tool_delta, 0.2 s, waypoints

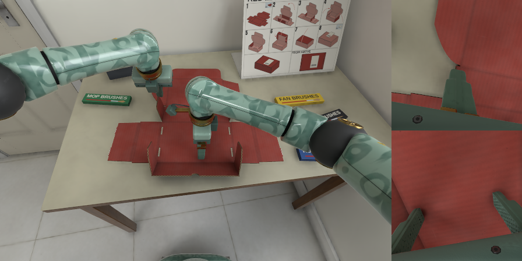R 16 529 329, 0 100 0, -1 0 100, 99. L -124 463 483, 2 96 28, 100 -2 -1, 0. Base. Head 0 55. Camera 544, 0 82 57, 100 0 0

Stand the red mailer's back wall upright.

R500499509501500501501 L490500491501498500501 B500500500 E501500
